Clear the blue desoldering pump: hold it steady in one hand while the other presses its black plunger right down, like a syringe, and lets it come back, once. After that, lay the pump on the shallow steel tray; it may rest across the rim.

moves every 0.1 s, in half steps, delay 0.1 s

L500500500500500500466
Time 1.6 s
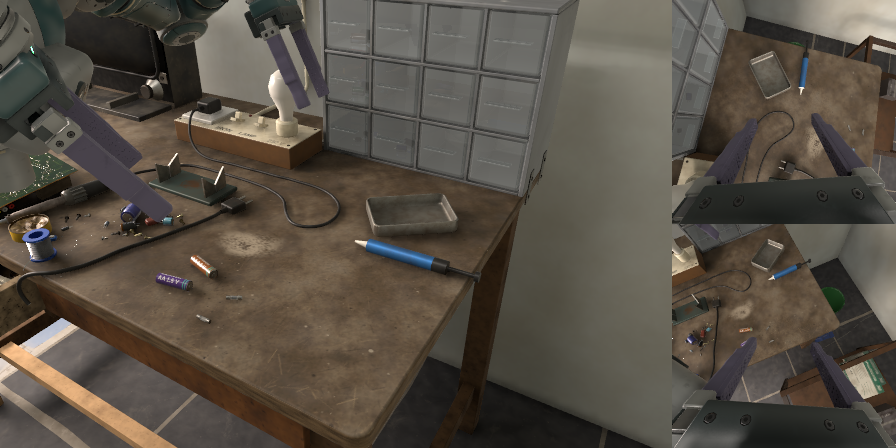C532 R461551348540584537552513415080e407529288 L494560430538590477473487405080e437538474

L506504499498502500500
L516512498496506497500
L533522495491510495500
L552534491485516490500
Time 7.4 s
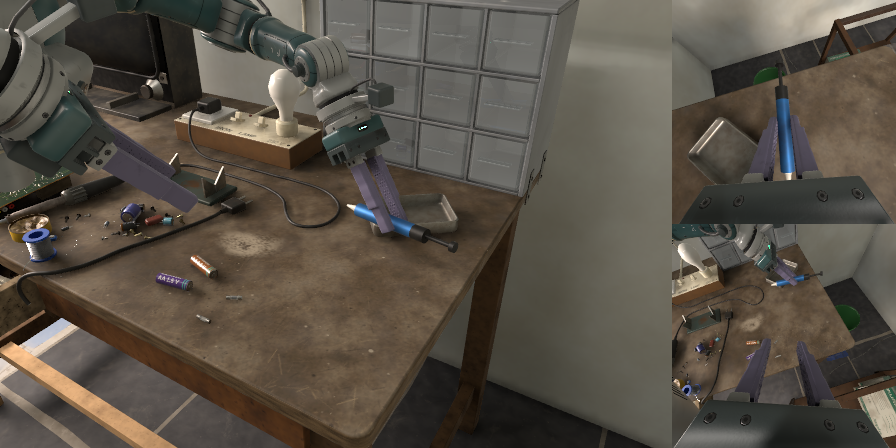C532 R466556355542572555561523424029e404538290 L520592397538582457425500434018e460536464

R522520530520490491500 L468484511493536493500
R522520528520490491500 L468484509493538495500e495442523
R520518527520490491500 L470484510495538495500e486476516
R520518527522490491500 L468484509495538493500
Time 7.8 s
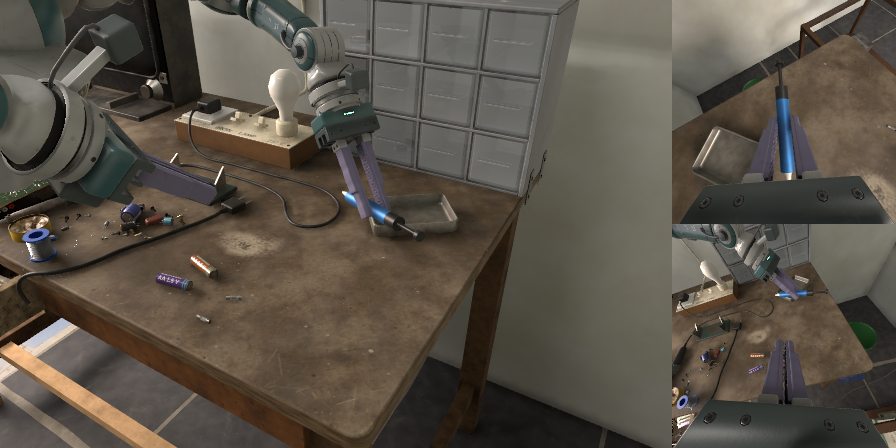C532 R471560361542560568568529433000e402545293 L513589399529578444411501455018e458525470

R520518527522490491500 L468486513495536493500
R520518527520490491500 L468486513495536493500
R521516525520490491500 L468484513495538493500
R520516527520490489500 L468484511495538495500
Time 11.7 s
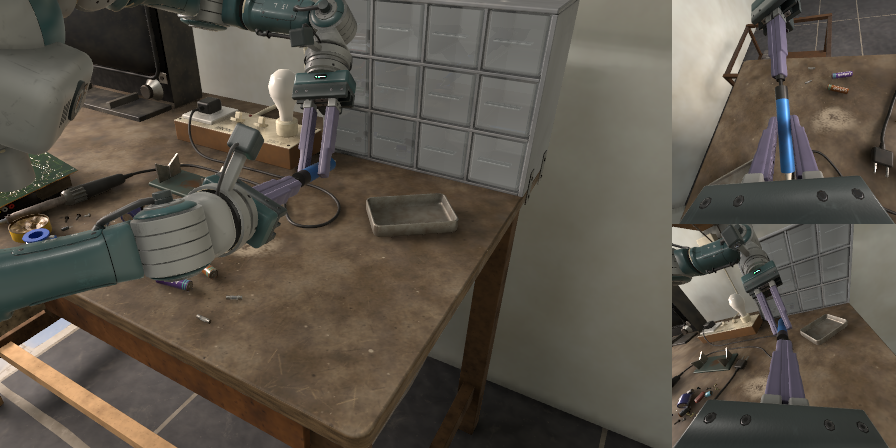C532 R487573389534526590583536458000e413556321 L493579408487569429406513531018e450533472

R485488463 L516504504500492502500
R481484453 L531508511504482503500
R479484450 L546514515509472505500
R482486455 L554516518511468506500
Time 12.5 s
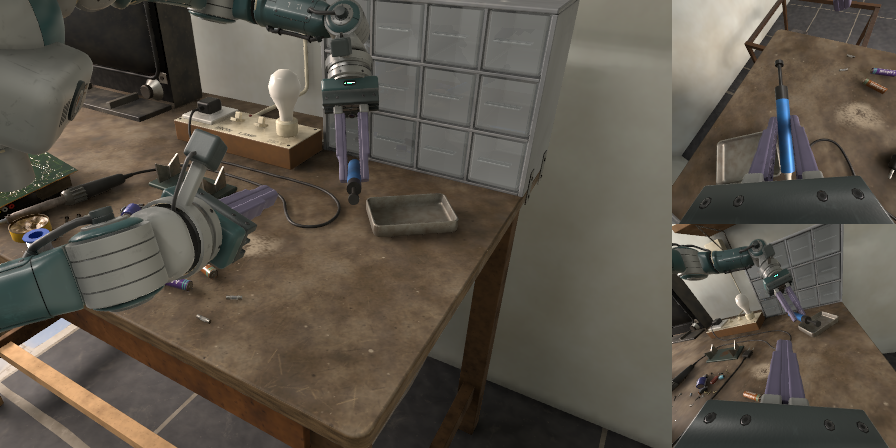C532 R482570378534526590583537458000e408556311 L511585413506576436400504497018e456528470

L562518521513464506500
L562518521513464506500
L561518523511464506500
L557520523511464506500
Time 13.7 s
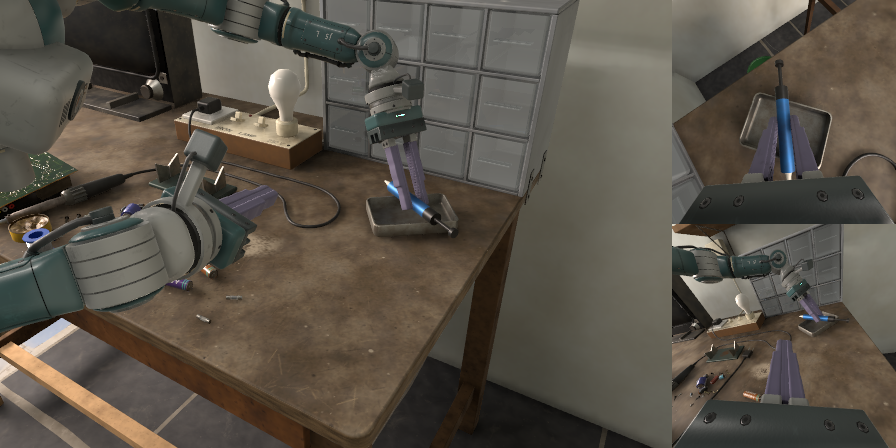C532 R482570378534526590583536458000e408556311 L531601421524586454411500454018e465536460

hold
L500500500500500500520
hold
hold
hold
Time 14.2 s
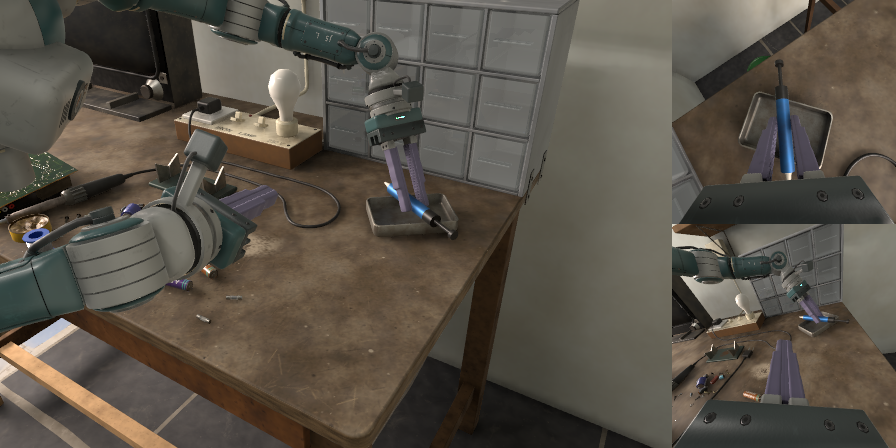C532 R482570378534526590583536458000e408556311 L531601421524586454411500454029e465536460

L500500500
hold
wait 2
R500500500500500500540 L500486500500500500540
R500500500500500500540 L500470500500500500540
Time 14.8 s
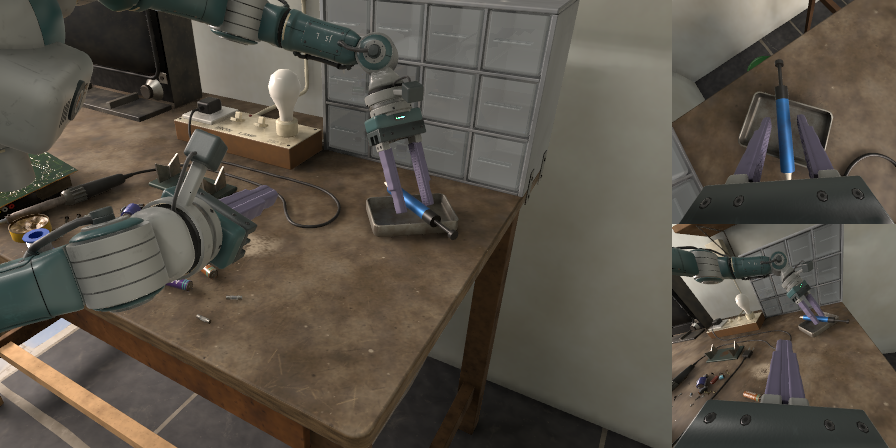C532 R482570378534526590583536458000e408556311 L531601421524586454411500454038e465535461

R500500500500500500540 L500444500500500500540
R500500500500500500540 L500424500500500500539
R500500500500500500540 L500414500
R500500500500500500540 L500418500
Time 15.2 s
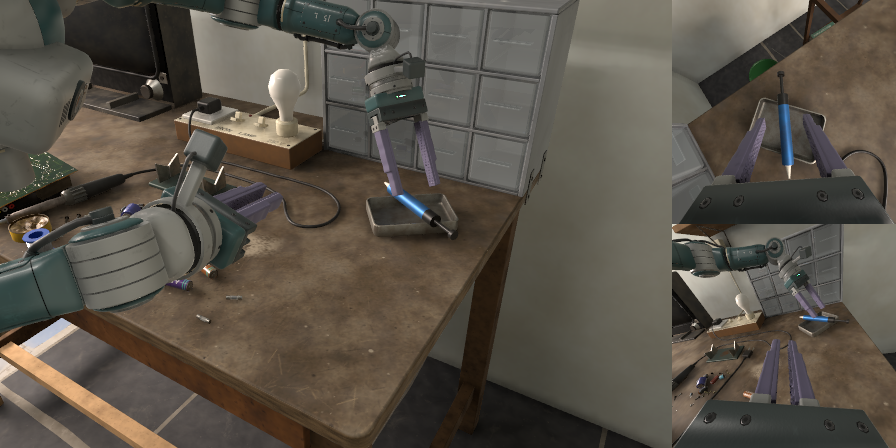C532 R482570378534526590583536458021e408556311 L531588421524586455411501454064e464527464

R500500500500500500540 L500434500
R500500500500500500540 L500456500
R500500500500500500537 L500478498
hold
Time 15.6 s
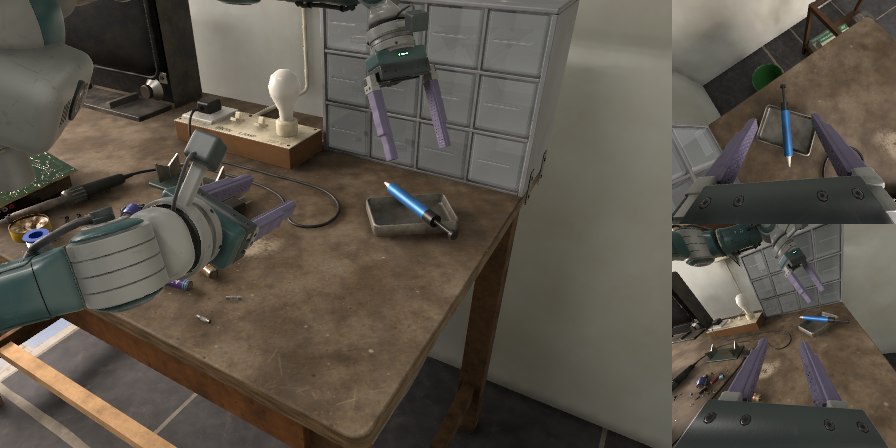C532 R482570378534526590583536458057e408556311 L531576421524586454411500454080e464522466

hold
hold
hold
hold
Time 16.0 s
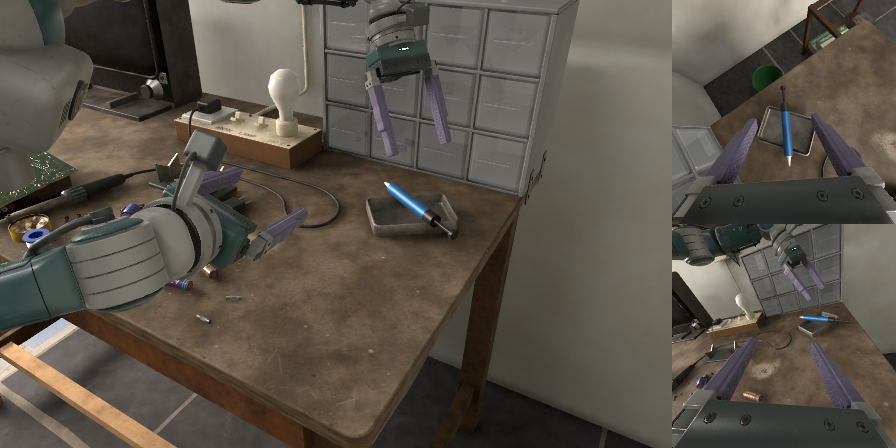C532 R482570378534526590583536458080e408556311 L531576421524586454411500454080e464522465

hold
hold
hold
hold
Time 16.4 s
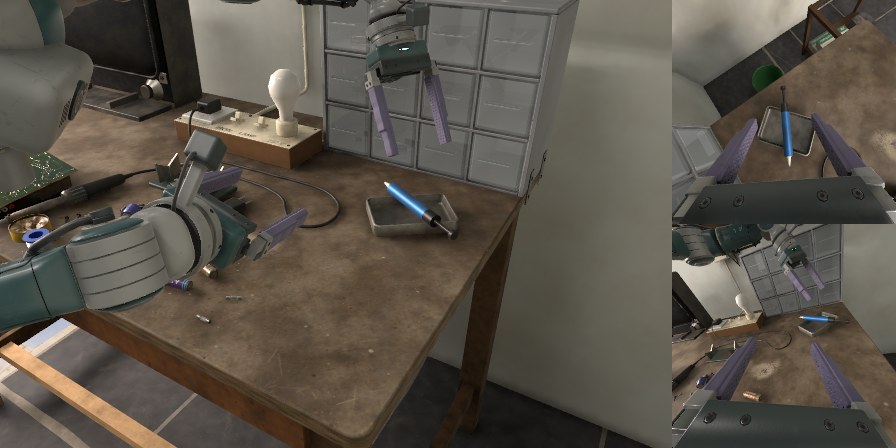C532 R482570378534526590583536458080e408556311 L532576421524586454411500454080e464522465

hold
hold
hold
hold
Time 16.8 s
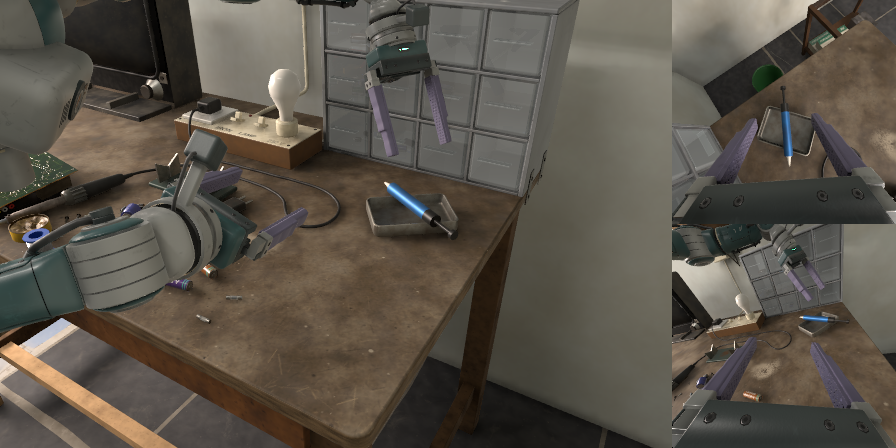C532 R482570378534526590583536458080e408556311 L531576421524586454411500454080e464522465

done
